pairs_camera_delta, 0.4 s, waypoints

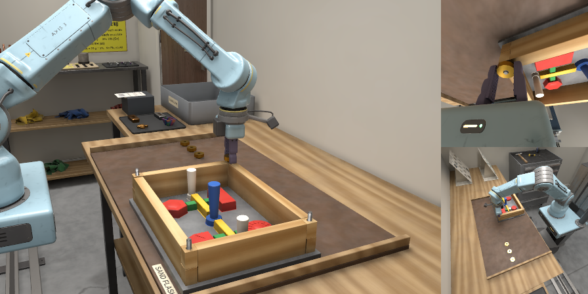R 27 24 1019, -1 95 32, 27 32 -91, 27. Base. Camera 445, 1 -95 -32

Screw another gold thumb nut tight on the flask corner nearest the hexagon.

position x=-1 y=-1 z=-2 rotation rx=+0.0 ry=+0.4 rz=+0.1 grip=+15 | base forward=+0 left=+0 turn_left=+0.0
